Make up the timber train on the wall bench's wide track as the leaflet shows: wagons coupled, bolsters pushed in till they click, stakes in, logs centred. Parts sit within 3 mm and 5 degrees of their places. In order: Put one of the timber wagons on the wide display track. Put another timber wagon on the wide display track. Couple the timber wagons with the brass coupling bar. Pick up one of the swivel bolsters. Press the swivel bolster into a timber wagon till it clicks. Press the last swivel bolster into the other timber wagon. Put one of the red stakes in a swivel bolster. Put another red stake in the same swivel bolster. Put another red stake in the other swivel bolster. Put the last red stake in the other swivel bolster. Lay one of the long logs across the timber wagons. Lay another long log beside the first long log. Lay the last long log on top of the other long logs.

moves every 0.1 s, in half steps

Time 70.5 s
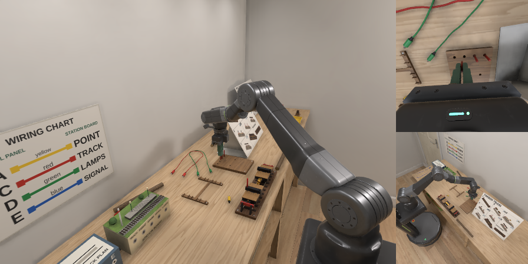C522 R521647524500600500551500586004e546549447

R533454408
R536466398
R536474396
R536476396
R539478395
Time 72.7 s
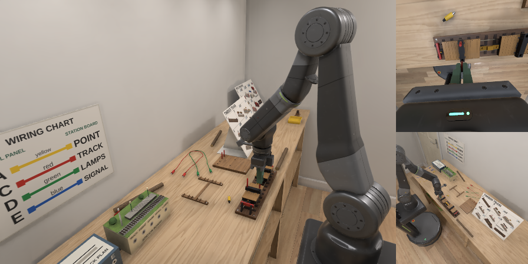C522 R552635440500600500551500586004e570500391

R500502500
hold
R500500500
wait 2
R501504498
R501508498
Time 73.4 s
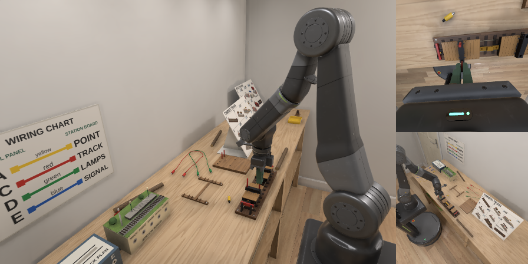C522 R552636441500600500551500586004e570501392

R501512498
R500512500
R500514500
R500514500
hold
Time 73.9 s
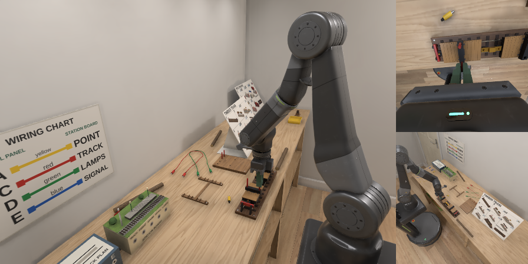C522 R552639441500600500551500586004e567502395

hold
hold
hold
R501500498501500498516
hold
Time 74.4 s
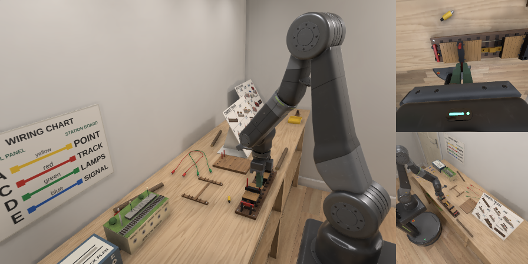C522 R552640441501600500551500586004e567502395

R501500498500500500500
hold
hold
hold
R501490498
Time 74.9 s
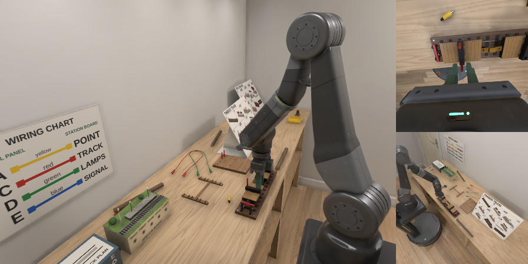C522 R552640441500600500551500586020e567502395

R501476498
R496462513
R488454538
R482462566
R475482588
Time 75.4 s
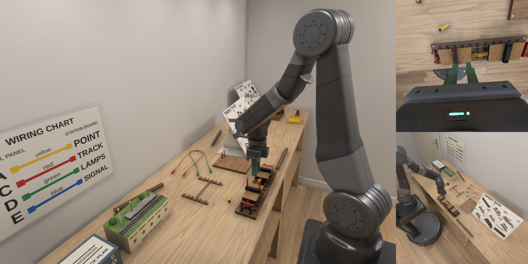C522 R549630451500600500551500586020e570501393

R470500597
R469508601
R471508600
R471508600
R471510600
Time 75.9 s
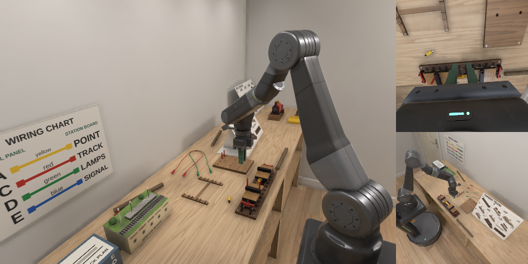C522 R540632479501600499551500586020e562510412

R472510598
R470510597
R472508598
R472508598
R472508598
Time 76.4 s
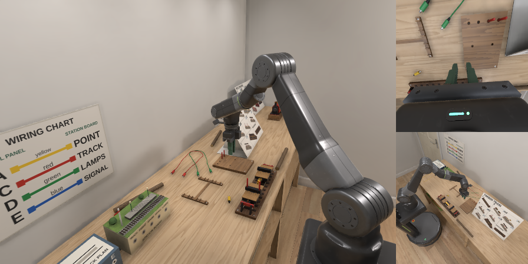C522 R532635507501600499551500586020e555525430

R470510597
R470514597
R470518596
R474526590
R481530567
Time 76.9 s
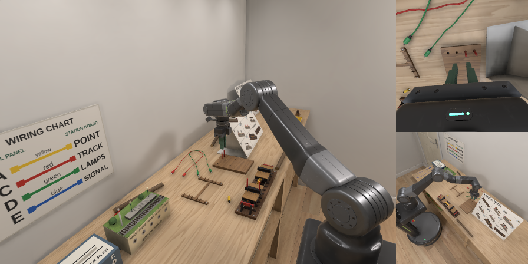C522 R524641533501600499551500586020e549549448

R492532533
R498522508
R500510500
hold
hold
hold
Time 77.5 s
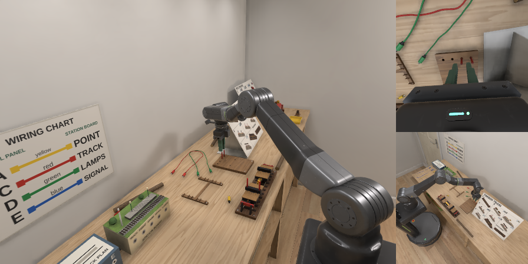C522 R524646536500600500551500586020e548556452

hold
hold
R502496494
hold
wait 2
R499506497
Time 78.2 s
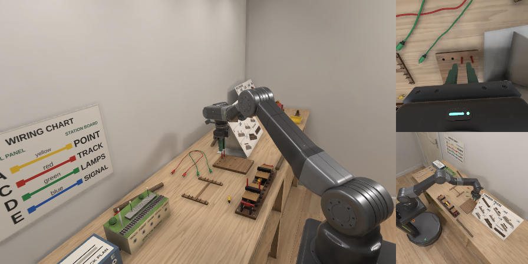C522 R524645536500600500551500586020e548556451

R498516499
R498530499
R501536498
R501530496
R501518498
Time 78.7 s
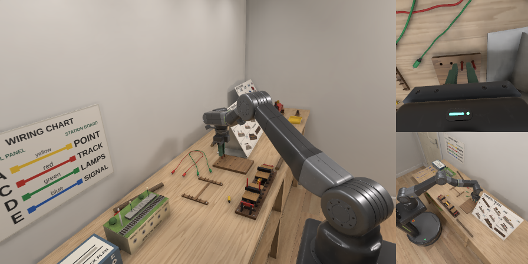C522 R523654536500600500551500586020e547559453

R501508498
hold
hold
R501496496500500500480
hold
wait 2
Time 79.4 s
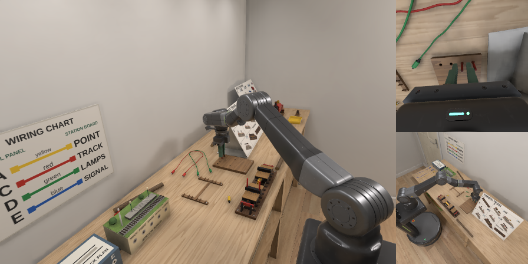C522 R523654536500600500551500586010e547560453

hold
hold
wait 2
R501482498
R498466493
R491452470
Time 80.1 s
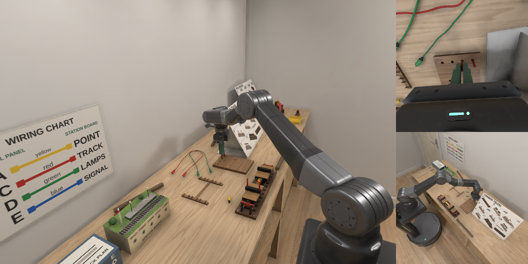C522 R523650535500600500551500586004e547558452

R480448442
R471456418
R466472406
R466480401500500500500
R466482401
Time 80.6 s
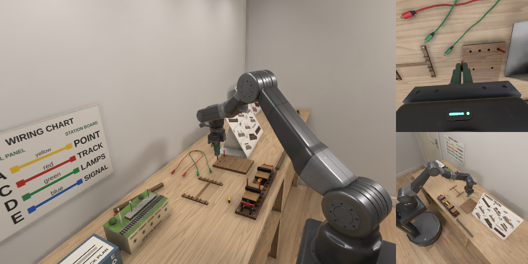C522 R514641512500600501551499586004e545539438

R464484399
R466484400
R474482400
R490480403
R531476422
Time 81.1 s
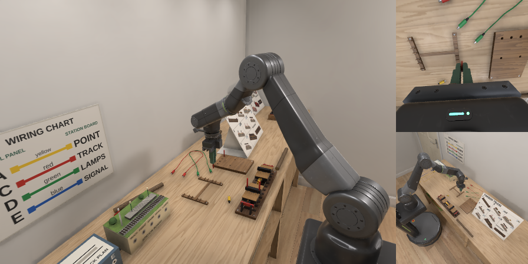C522 R509637486500600501551499586004e543524421

R571476447
R595478477
R604482497
R606484503
R603484505
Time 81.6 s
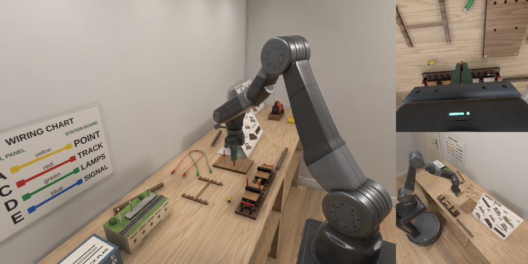C522 R535632482500600500551500586004e558514415

R603484505
R603486505
R601496504
R589508503
R556520501
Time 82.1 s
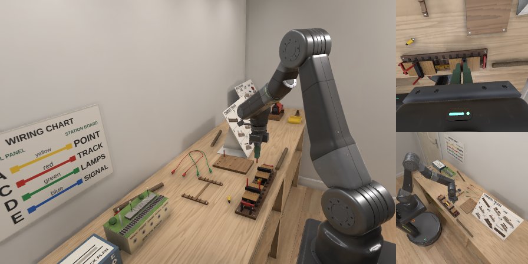C522 R561631483500600500551500586004e570510415

R523526501
R505520497
hold
R499498497
hold
hold
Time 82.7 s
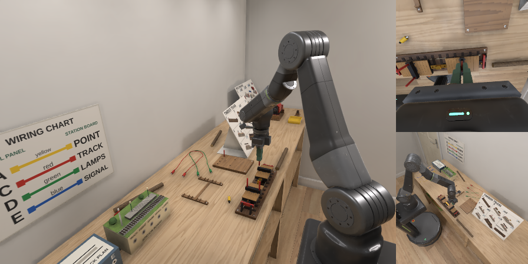C522 R562635484500600500551500586004e571511418

hold
R501502498
R501506498
R499508497
R499508497
R501510498
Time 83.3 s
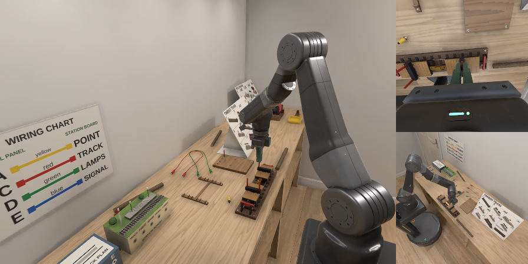C522 R562637484500600500551500586004e570512419

R501510498
R501510498
R501510498
hold
hold
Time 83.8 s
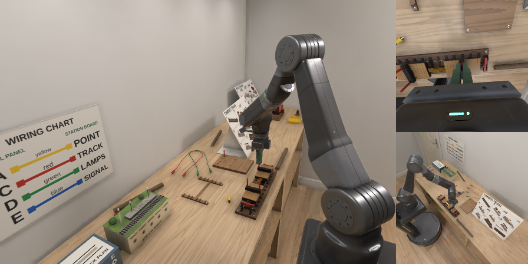C522 R562640484500600500551500586004e569513421

hold
hold
R501500498500500500516
hold
hold
hold
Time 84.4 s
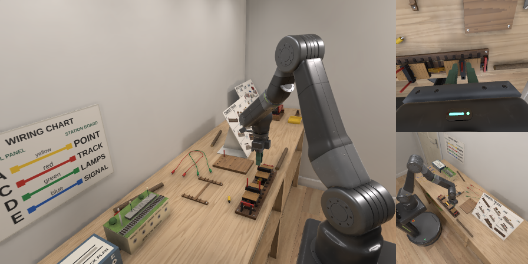C522 R562640484500600500551500586020e569513421

R501490496
R501474496
R495460503502506501500
R486454517501516503500
R480462530501524503500
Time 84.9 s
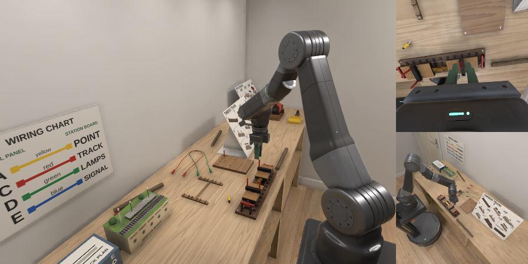C522 R561631487499600501558500582020e571511418

R476480538503530503500
R472496542505534506500
R472502544505536506500
R472502544505536504500
R472504544505536504500
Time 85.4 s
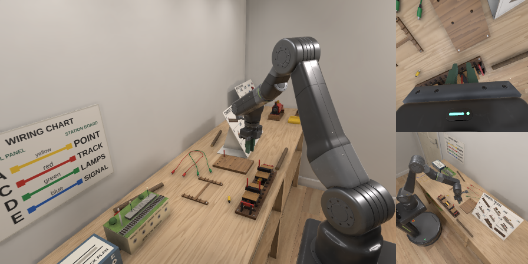C522 R553631499497600505581500559020e568515423

R472506544507536504500
R472506544507536504500
R472506544506536502500
R474506544506536502500
R474506542506534502500
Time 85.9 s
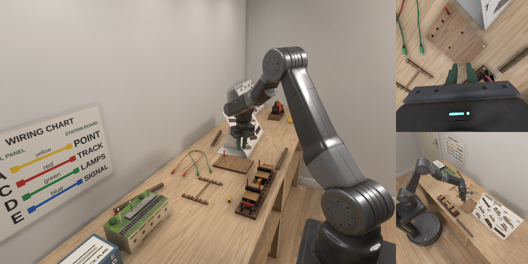C522 R545633512497599511596500527020e563521429

R474504542508534502500
R474506544508536502500
R474506544508536500500
R474506544506536500500
R476506543506536500500
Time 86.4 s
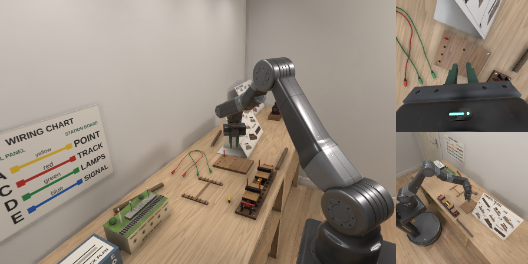C522 R538635524502598517600499493020e557529436

R476506543506534500500
R474506542506534500500
R474508542508536500500
R476510543507536498500
R476514543507534498500
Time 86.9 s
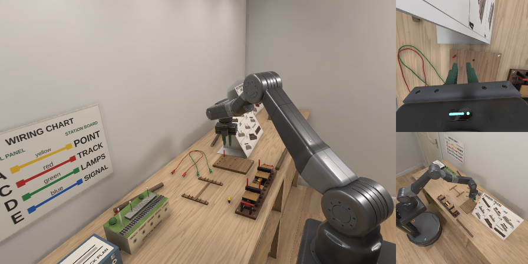C522 R531638537509597521592500461020e551541443

R477522541507534498500
R482528530505526497500
R490532514503514499500
R497524503
hold
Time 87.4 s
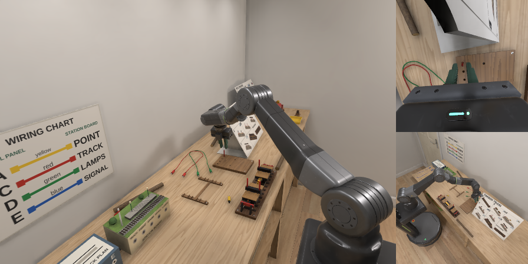C522 R528645543514597522584500446020e546553449

hold
hold
R503508499
R503518499
R503530499
R501534498502500501500
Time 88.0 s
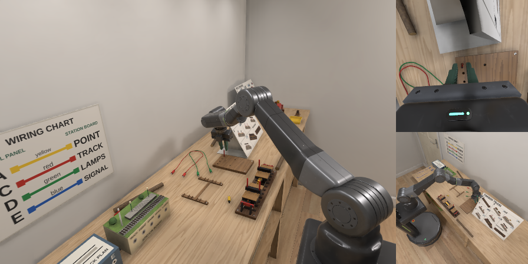C522 R528649543514597522584500446020e545555450

R501528498
R501518498
hold
hold
R501498496500500500480
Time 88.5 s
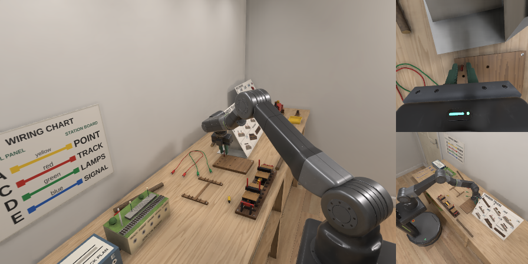C522 R528654543514597522584500446020e545557451

hold
R501498498
hold
hold
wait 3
R501480498
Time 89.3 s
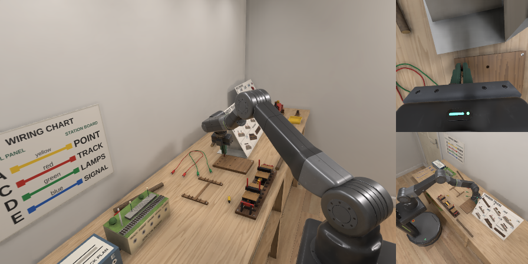C522 R528654543514597522584500446004e545557451

R504462493
R520450469
R539446443
R551450424
R558464413
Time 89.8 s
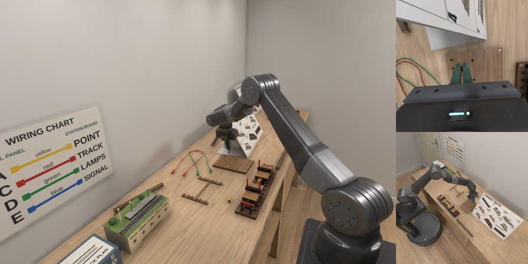C522 R535643533514596523585501447004e550540442

R561472410500498500500
R561474410
R561476410
R563476411498500499500
R563476411
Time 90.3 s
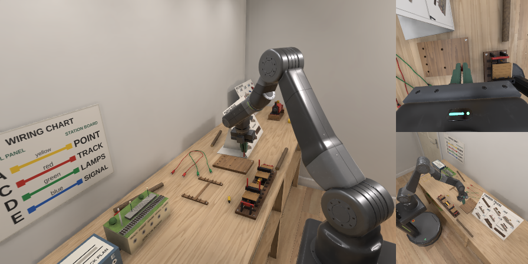C522 R552636509513596523585501448004e561520427

R561476410498498499500
R561476410
R561478410
R561488412
R555500419
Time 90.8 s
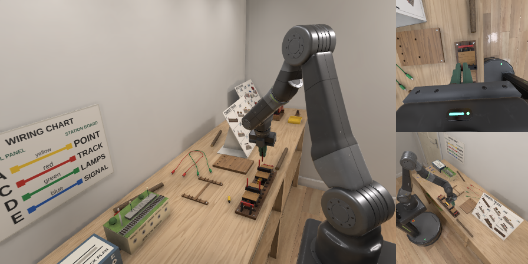C522 R569631485513597523586501449004e572507410

R536516446
R515526478
R504520495
R501506498500498500500
hold
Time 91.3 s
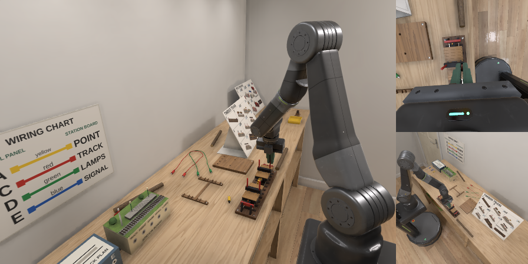C522 R574635478513597522586500449004e573506409

hold
R500502500
R499506502
R499508502
R500508500
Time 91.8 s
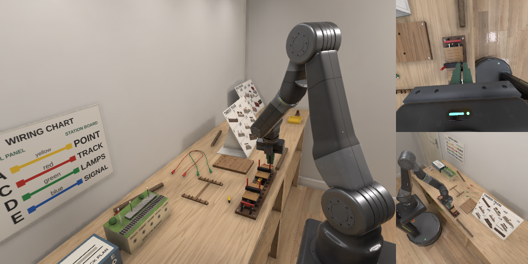C522 R574636478513597522586500449004e573507410

R501508498
R501510496
R499510496
R499510497
hold
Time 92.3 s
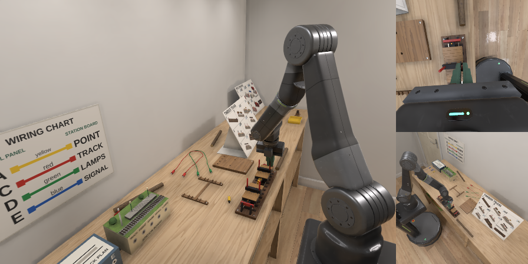C522 R574639478513597522586500449004e572508412

hold
hold
hold
R501500498500500500516
hold
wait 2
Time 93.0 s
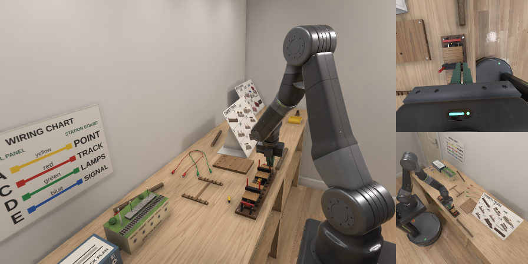C522 R574640478513597522586500449011e572508412

hold
hold
R499490496
R496476492
R479462487500502500500
